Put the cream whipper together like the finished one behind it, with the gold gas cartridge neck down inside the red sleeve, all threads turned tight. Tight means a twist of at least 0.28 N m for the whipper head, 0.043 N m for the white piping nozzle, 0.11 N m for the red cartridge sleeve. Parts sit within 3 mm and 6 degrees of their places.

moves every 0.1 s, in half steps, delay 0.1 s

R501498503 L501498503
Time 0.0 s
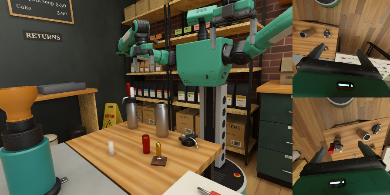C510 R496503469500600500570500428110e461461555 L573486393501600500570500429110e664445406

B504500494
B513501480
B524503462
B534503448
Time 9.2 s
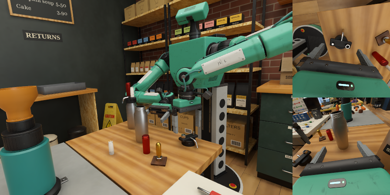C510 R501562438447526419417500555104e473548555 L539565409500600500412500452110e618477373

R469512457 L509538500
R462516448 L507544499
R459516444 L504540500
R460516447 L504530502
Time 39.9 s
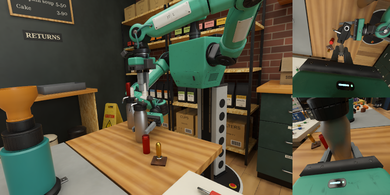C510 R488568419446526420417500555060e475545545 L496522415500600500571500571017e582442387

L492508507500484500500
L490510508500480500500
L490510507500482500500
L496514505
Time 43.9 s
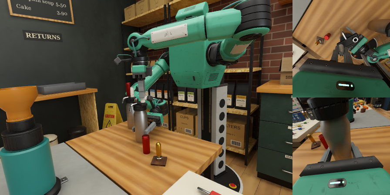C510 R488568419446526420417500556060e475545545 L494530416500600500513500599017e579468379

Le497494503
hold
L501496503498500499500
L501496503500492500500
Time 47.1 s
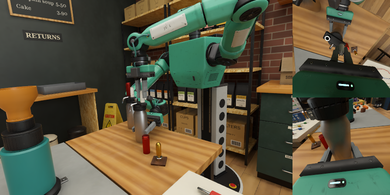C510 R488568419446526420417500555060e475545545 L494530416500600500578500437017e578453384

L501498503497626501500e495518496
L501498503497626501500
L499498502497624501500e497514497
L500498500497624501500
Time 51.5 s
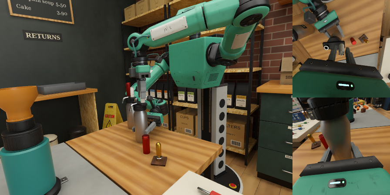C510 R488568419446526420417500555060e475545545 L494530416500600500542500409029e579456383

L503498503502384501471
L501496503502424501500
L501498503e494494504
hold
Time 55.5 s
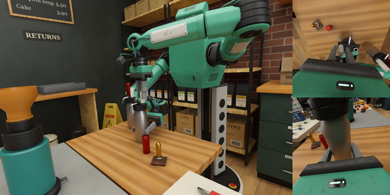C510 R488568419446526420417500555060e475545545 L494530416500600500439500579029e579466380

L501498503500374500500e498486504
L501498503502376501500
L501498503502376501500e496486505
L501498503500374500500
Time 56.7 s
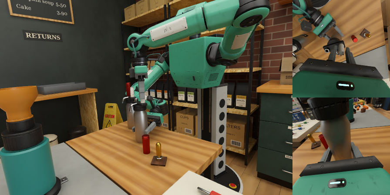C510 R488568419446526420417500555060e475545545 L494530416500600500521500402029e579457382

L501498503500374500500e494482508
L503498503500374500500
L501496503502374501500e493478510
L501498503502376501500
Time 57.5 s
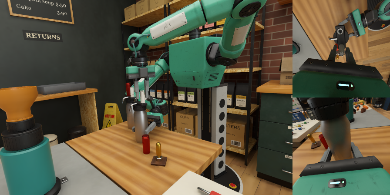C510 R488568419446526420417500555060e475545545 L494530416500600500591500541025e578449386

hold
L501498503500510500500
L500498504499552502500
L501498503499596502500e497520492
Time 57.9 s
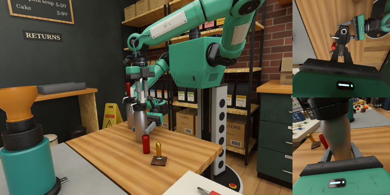C510 R488568419446526420417500555060e475545545 L494530416500600500586500551017e578448386

L499498502499620502500
L499498502499624502500e497522492
L499498502497624501500
L499498502497624501500
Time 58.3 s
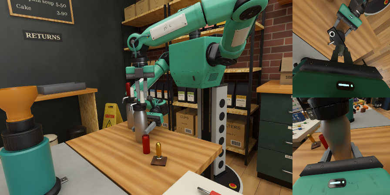C510 R488568419446526420417500556060e475545545 L494530416501600501597500477017e578452384

L499498502499626502500e499522493
L501498503499624502500
L501498503499624502500e497516497
L501498503497624501500
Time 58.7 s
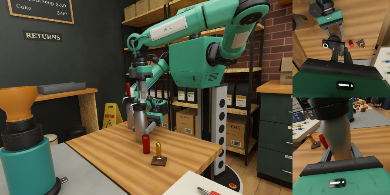C510 R488568419446526420417500556060e475545545 L494530416501600501542500409017e579456382

L499498502497626501500e497516497
L499498502499626502500
L499498502499626502500e497516497
L501498503497626503500
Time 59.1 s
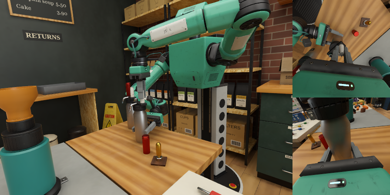C510 R488568419446526420417500556060e475545545 L494530416501600501456501410017e579460381

L501498503497626503500e499510497
L499498502497626503500
L499498502497624501500
L499498502499624502500e496514498
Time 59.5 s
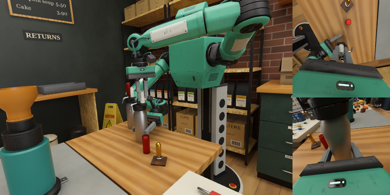C510 R488568419446526420417500556060e475545545 L494530416501600501402501479017e579463381

L499498502498626504500
L501498503498624504500e499512497
L501498503499616502500
L501498503499598502500e498508499
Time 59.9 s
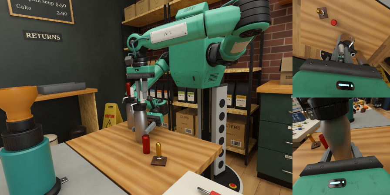C510 R488568419446526420417500556060e475545545 L494530416501600500423500563017e579466380

L499498502499560502500
L499498502499524502500
hold
hold
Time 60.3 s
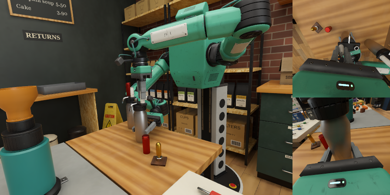C510 R488568419446526420417500556060e475545545 L494531415500600500459500591017e579467380

L500498504500502500517
hold
L501498503
hold
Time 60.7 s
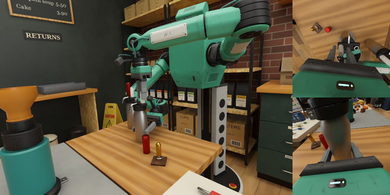C510 R488568419446526420417500555060e475545545 L494531416500600500459500591034e579467380

L503494503
L503480503
L503462499500498500506
L506444481500484500500
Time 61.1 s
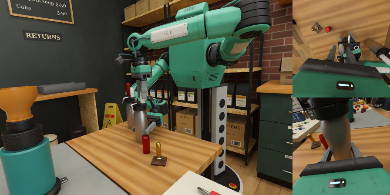C510 R488568419446526420417500555060e475545545 L494529416500600500460500591034e579466380

L515440461500464500500
L522478436500438500500e537492490
L528528418500416500500e543508487
L527572420500406500500e535528485
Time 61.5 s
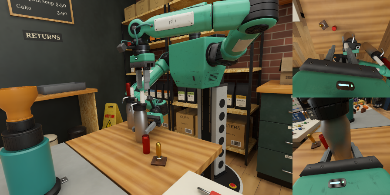C510 R488568419446526420417500555060e475545545 L496520407500600500438500579040e585463378

L524590427498404499500e528538486
L523598434498406499500e523538488
L522596436500408500500e518538490
L521590439500414500500e512538492
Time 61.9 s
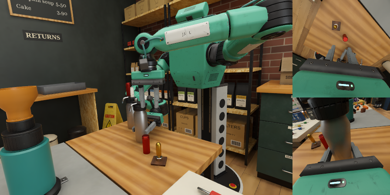C510 R488568419446526420417500555060e475545545 L502538391500600500403500522040e592470376

L519578447500422500500e511534494
L515558463500442500500e503524497
L508534477499464502500
L504514491497484501500
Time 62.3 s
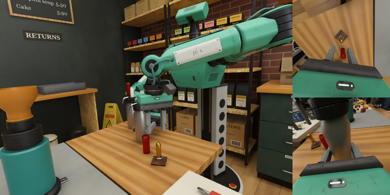C510 R488568419446526420417500555060e475545545 L506555380500600501405500468040e596476374

L503502499
L501498503500500500500
hold
hold
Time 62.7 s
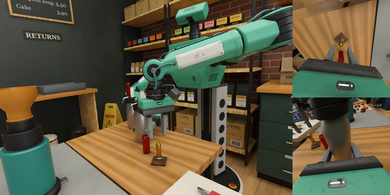C510 R488568419446526420417500555060e475545545 L506557378500600500408500461040e596477374

L501512503
L504528502
L504544500
L503548499
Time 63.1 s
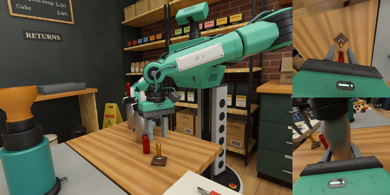C510 R488568419446526420417500555060e475545545 L506560378500600500408500461040e596478374

L502544501
L502532501
L501518503
hold
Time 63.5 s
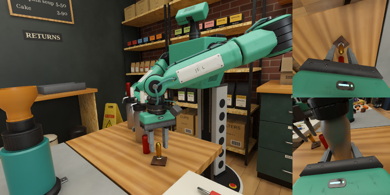C510 R488568419446526420417500555060e475545545 L507569378500600500408500461040e594482374

hold
L501498503500500500460
hold
hold
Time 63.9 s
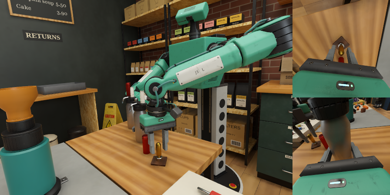C510 R488568419446526420417500555060e475545545 L507570378500600500408500461028e594483374

hold
hold
hold
L501478503
L498456505500498500500e497482501
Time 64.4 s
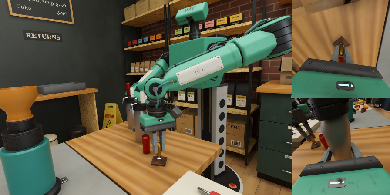C510 R488568419446526420417500555060e475545545 L507570378500600500408500461016e594483374

L484426515500488500500e492468503
L468406527500474500500e473460507
L451398540500460500500
L441402548500452500500
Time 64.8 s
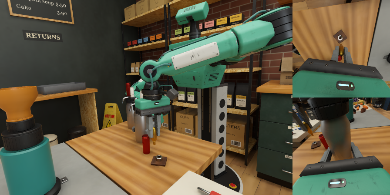C510 R488568419446526420417500555060e475545545 L502554381500600500413500450016e593477374

L435404552500450500500
L435406556501448498500e429456527
L441410563501444498500e436450530
L448414575500442500500
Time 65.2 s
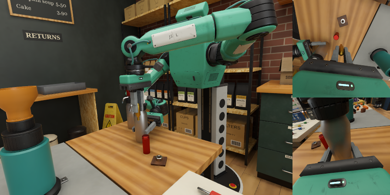C510 R488568419446526420417500555060e475545545 L489535392500600500437500422016e582468378

L463424591500438500500
L479440605500438500500
L497460613500440500500e469462525
L510476610500446500500e474466523
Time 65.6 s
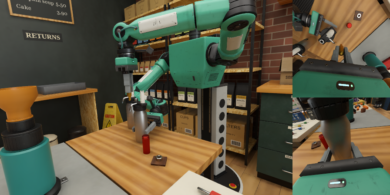C510 R488568419446526420417500555060e475545545 L482521411500600500476500403016e572459384

L514488585502460501500e482478516
L512496556502474501500
L507498527
L504498511500496500500
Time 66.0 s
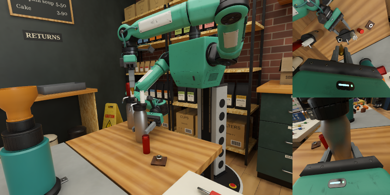C510 R488568419446526420417500555060e475545545 L484519426500600500502500400016e568453388

hold
hold
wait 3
L506504505
L511510505
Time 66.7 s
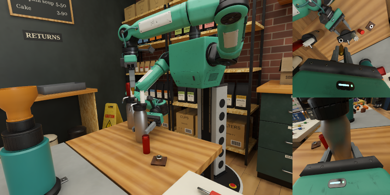C510 R488568419446526420417500555060e475545545 L484519426500600500503500400016e568453388

L515512507
L515512507
L509514504500496500500
L503518503500490500500
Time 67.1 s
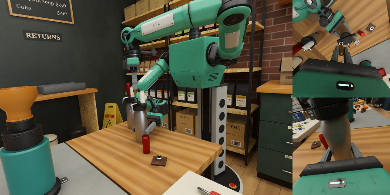C510 R488568419446526420417500555060e475545545 L487522427500600500503500400016e570454387

L501520503500478500500
L502520505500466500500
L503516503500462500500e494500504
L501510503500468500500e494498504
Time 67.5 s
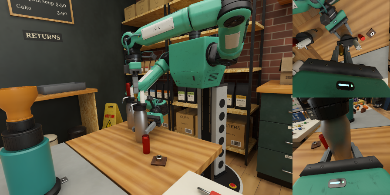C510 R488568419446526420417500555060e475545545 L487527427500600500521500402016e569456386

L501504503500482500500e495502502
hold
hold
hold
L501504503500500500518
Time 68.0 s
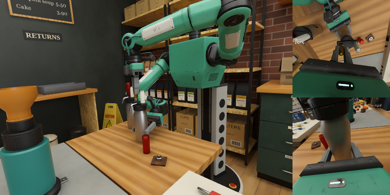C510 R488568419446525420417500555060e475545545 L487527427500600500532500405016e569455387

hold
hold
hold
L501486503
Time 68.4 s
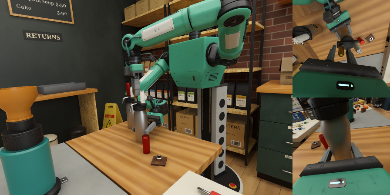C510 R488568419446526420417500555060e475545545 L487528427500600500532500405034e569456387

L501466503
L504448486500508500516
L512434459500520500500e529482493
L521448424500536500500e545494483
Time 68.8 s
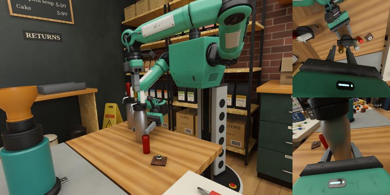C510 R488568419446526420417500555060e475545545 L487522426500600500530500405043e571454387

L529476397498550499500e554514474
L528518390498562499500e549538469
L524558403500570500500e537550473
L517594433498572499500e521554479
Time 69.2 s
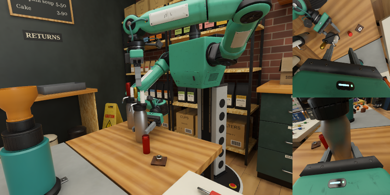C510 R488568419446526420417500555060e475545545 L492517407500600500498500400050e582456382

L510616463497566501500e505556485
L504624486497560501500
L502624495500558500500
L502604495500548500500
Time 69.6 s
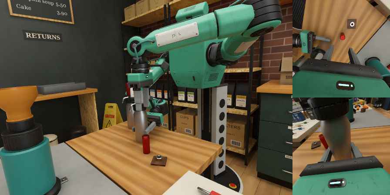C510 R488568419446526420417500555060e475545545 L495540397500600500452500412050e584467378

L503572497499534502500e485532500
L502538501499520502500e488514501
L501514503e493508501
hold
